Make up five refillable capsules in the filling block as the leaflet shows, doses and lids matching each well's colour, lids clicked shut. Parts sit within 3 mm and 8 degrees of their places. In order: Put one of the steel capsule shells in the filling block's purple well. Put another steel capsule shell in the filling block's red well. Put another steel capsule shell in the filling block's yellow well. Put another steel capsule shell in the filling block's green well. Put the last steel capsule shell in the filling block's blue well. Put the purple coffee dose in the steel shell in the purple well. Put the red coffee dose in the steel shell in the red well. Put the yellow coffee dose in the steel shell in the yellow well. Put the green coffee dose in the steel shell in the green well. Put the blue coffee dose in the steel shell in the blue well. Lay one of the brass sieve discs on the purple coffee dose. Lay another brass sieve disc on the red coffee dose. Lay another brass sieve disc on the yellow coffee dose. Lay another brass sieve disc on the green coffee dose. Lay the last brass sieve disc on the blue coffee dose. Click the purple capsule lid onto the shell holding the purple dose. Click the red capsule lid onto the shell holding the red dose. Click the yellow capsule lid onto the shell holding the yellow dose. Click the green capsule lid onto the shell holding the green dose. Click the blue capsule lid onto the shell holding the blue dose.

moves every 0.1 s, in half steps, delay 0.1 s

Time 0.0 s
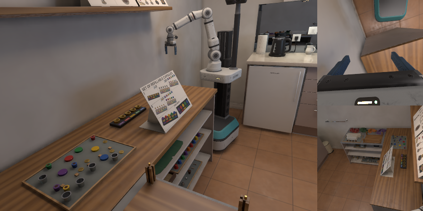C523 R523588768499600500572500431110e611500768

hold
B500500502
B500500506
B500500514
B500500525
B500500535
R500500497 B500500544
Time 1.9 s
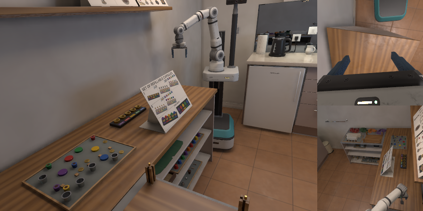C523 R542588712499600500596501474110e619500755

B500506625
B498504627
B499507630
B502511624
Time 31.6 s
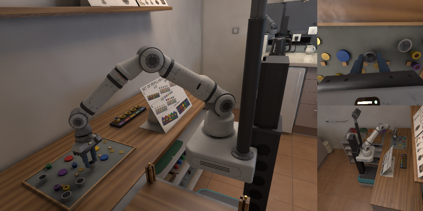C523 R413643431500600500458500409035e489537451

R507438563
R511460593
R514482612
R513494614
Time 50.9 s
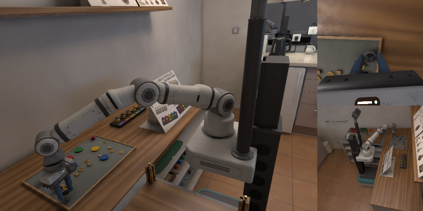C523 R401645390500600500462500407035e481564430

R506430548
R511448580
R515472605
R516488613
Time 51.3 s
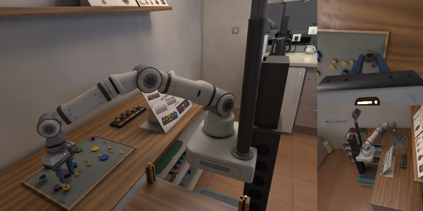C523 R402633401499600499462499407035e484552436

R517496614502500499500
R517498614
R517498614
R517500614
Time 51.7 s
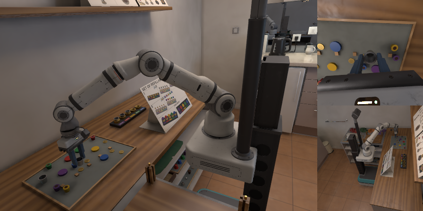C523 R405633424500600500462500407035e488540448

R515500615
R515500615
R517498614
R517498614
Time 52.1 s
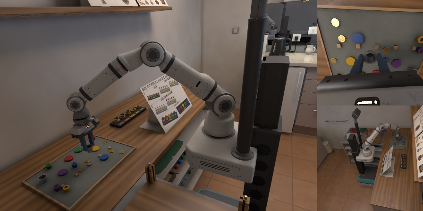C523 R408633447500600500462500407035e490533459

R519498614
R520500615
R522500614
R522498614
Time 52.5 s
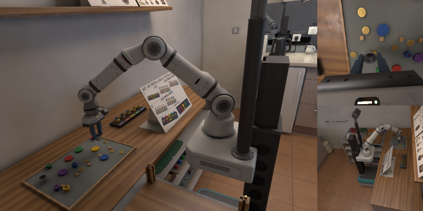C523 R412633470500600500462500407035e493529470

R525500613
R525500613
R527500612500502500500
R527498612
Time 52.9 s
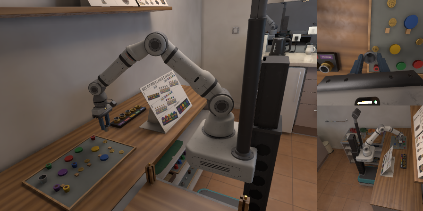C523 R417633493500600500462500408035e496526481

R530500613
R532500612
R532500612
R533498611
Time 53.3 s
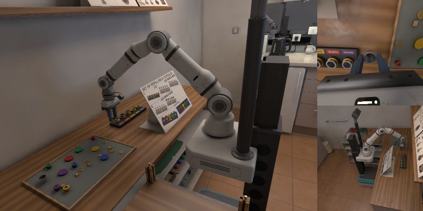C523 R423633516500600500461499408035e499525492

R533500611
R533500611
R533500611
R533498611
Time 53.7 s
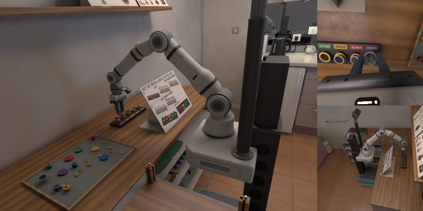C523 R430633538500600500461500408035e501526502

R535500610
R533502611
R532504609
R531506601
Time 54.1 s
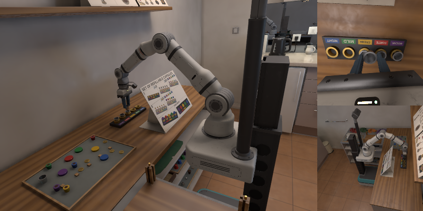C523 R436633560500600500461500408035e504530513

R526512583
R519516560
R511516535
hold
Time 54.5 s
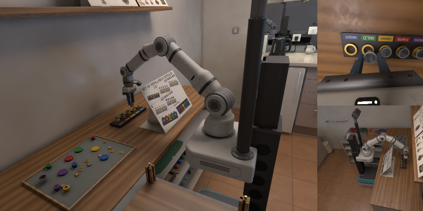C523 R441635576500600500461500408035e505535522

hold
hold
hold
R500514500
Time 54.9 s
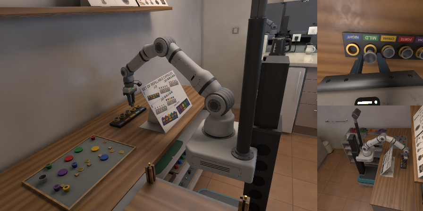C523 R441636576500600500461500408035e505536523

R500528500
R500536500
R500532500
R502526499
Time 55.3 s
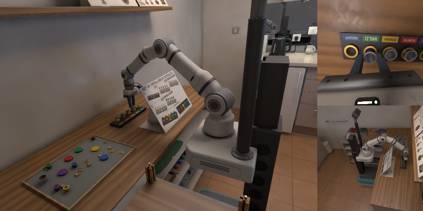C523 R441641577500600500461500408035e504538524

R502520499
R500512500
R500508500500500500510
R500504500500500500509
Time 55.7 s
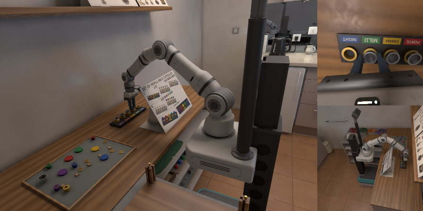C523 R441645576500600500461500408035e503539525

hold
hold
R500496500
R499480498
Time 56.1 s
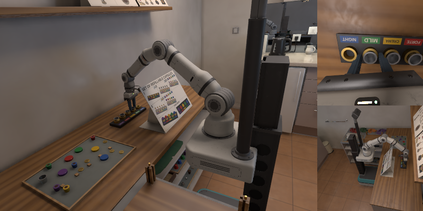C523 R441646576500600500461500408044e503540525

R496462493
R487458469501500502500
R474466439502498504508
R460482412503498505500
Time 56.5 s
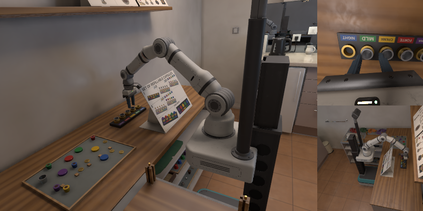C523 R440639573499600500461500408044e504537523

R454490400502496508500
R451498393502496508500
R451498393502496508500
R450498391504496507500
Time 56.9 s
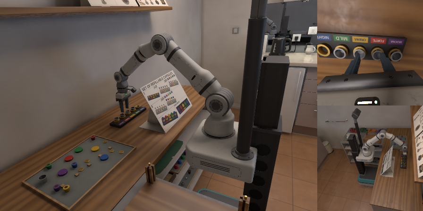C523 R430638553494600502464500407052e502531512

R451500393502496508500
R451500393502496508500
R451498393502496508500
R450498391502494508500
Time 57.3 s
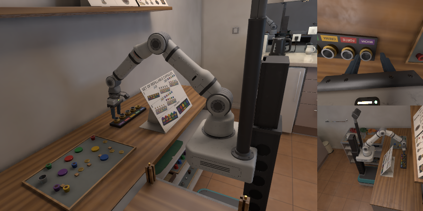C523 R420637531489599504466500406052e499528501

R450500391502494508500
R451500393502496508500
R451500393502496508500
R451498393502496508500
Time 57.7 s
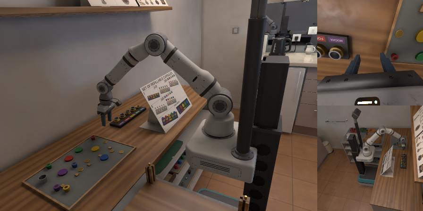C523 R410637509484598505469500405052e496528490

R448498392502496508500
R450498391503496510500
R451498393503494510500
R451500393502496508500
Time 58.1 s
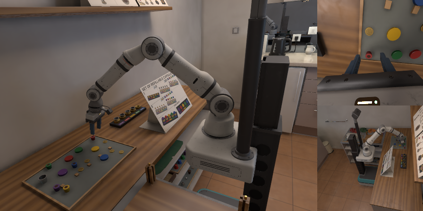C523 R400637488478597507472500404052e492530479

R449500394502496508500
R450500391502496508500
R451498390502494508500
R450498391500496509500
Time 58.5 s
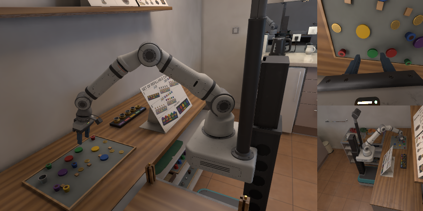C523 R390637466473596508475500403052e488535469

R449500394501496511500
R449500394503496510500
R450498391502494508500
R450498391502494508500
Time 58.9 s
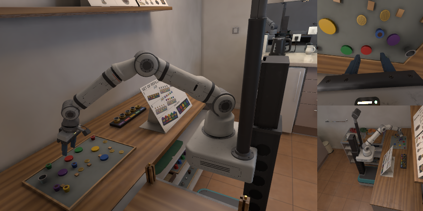C523 R380637445467594508478500403052e483542458

R451502393500496509500
R453506398501496511500
R455510406500496509500
R467516429502496508500
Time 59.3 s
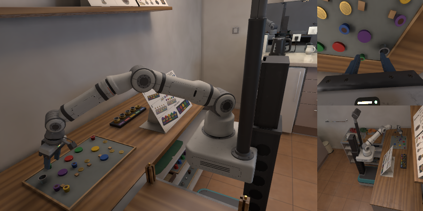C523 R370638424461592508481500402052e479555447

R478520455
R489514479500498504500
R496506493
hold
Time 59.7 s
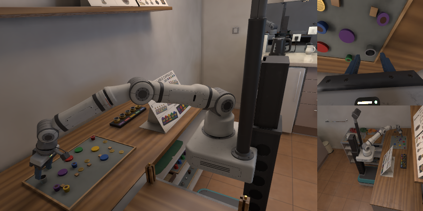C523 R366641415458591508482500402052e476566441

hold
hold
R494512501
R487526502
R484534504
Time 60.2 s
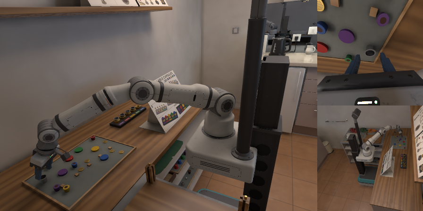C523 R366641415458590507482500402052e476566441

R487526505
R492516502
R494512501
R496508500
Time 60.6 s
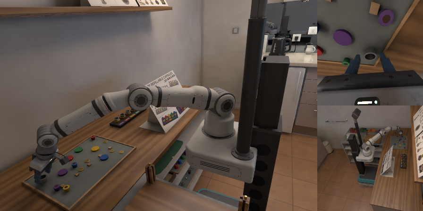C523 R364647416458590507482500402052e474573441

hold
hold
R503498501500500500479
hold
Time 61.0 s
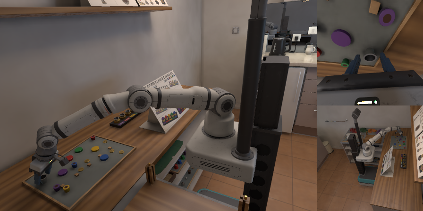C523 R363648416458590507482500402052e473574441

R500498500
hold
hold
hold
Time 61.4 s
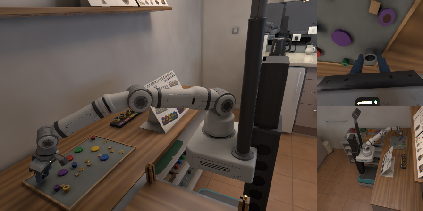C523 R363648416458590507482500402035e473574441

R500490500500500500494
R500468500
R504442509500502500500
R513424525500508500500
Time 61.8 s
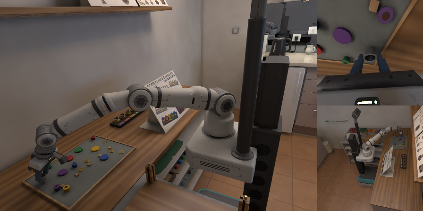C523 R363644416458590507482500402035e474573441

R526430552500516500500
R539452581500522500500
R551476602500526500500
R554490612501526497500
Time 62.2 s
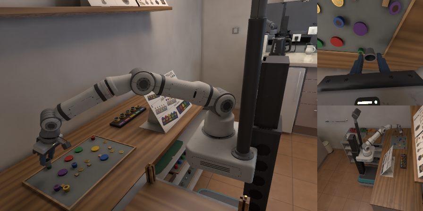C523 R369632428459590512471499404035e478557445

R556496611501526497500
R555500613502528499500
R555500613500528500500
R557498613500528500500
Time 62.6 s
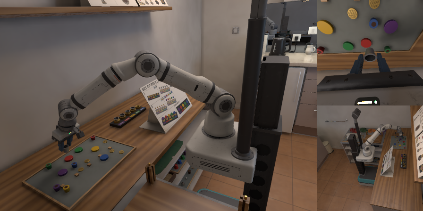C523 R380632450462590520454500411035e484542455

R554498612499528498500
R556498611502528499500
R554500612502528499500
R556500611502526499500
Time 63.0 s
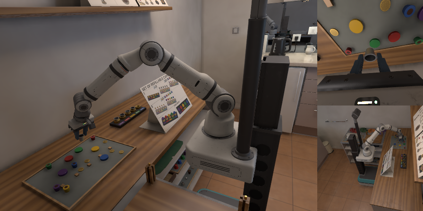C523 R390632473466590526438499422035e489533464

R556500611499526498500
R557500613500528500500
R554498612500528500500
R556500611502528499500
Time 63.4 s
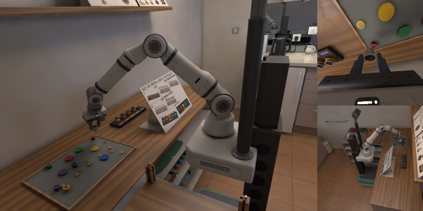C523 R401632495472591532424499435035e494527473

R556498611502528499500
R556500611500528500500
R556498611500526500500
R556498611500526500500
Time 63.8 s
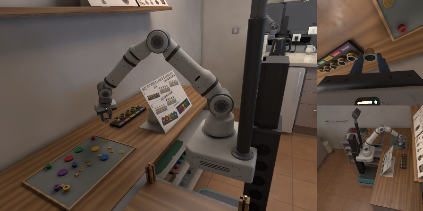C523 R412632517478591536413499450035e498524483

R556500611502528499500
R556500611502528499500
R555500609501528497500
R555498609500526500500
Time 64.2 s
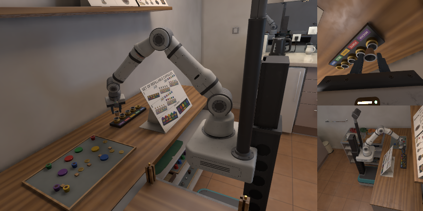C523 R424632540486591540406500467035e502523492

R555500609500526500500
R556500611500528500500
R556500611500528500500
R556500611502528499500
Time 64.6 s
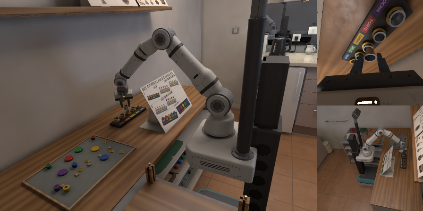C523 R435632562494591541401499486035e505524502

R556502606502526499500
R553506601502526499500
R544512583500524500500
R531516561500520500500
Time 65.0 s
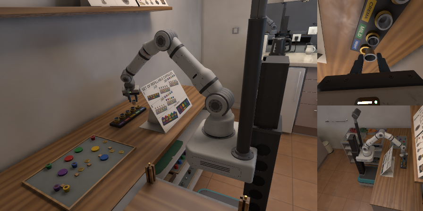C523 R446633583502591542400500504035e507527513

R517516534500512500500
R508508516502506499500
hold
hold
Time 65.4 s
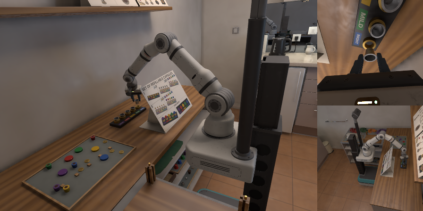C523 R449636589505591542401500512035e507530518

R499500498
R499502498
R501514497
R502526499
R502534499
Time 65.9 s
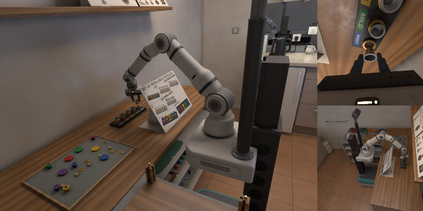C523 R449636589505591542401500512035e506531518

R500532500
R500526500
R500518500
R502512499
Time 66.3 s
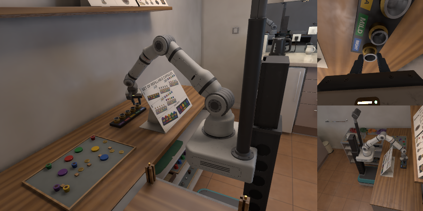C523 R449643589505591542401500512035e504533519

R502506499501500502510
R500504500501500502509
hold
hold
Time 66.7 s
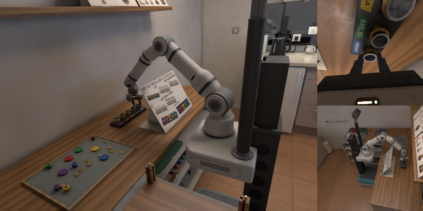C523 R449645589504591542401499512035e504534520

R500496500
R501478497
R497462490
R485458465498494501500
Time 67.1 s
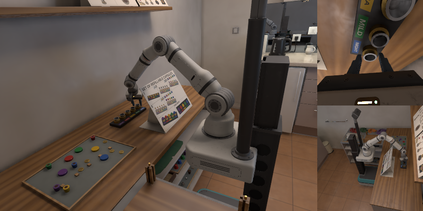C523 R449644589504591542401500512044e505533519

R472470436497488499496
R460484411496482500500
R453494394495478498500
R451498388493476499500
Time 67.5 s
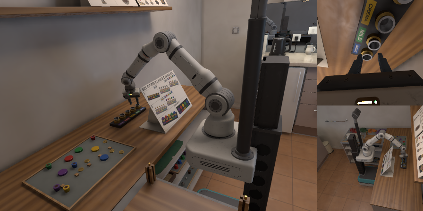C523 R444637578501591541400499505040e505528513

R450500387493474499500
R450500387494474501500
R450500387496474500500
R451500386495474498500
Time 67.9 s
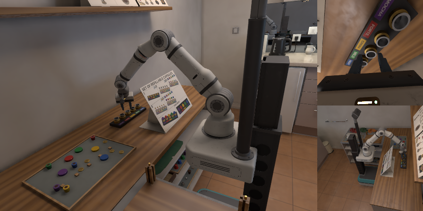C523 R434637555495593537401500487040e503525502

R450500387493474499500
R450500387493474499500
R451500386493474499500
R453500385495474498500
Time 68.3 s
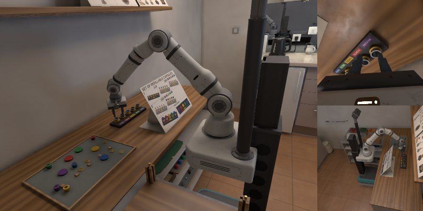C523 R424637533489594532405500470040e500525492

R454500387495474498500
R456500386495474498500
R458500385494474496500
R459500382494474496500
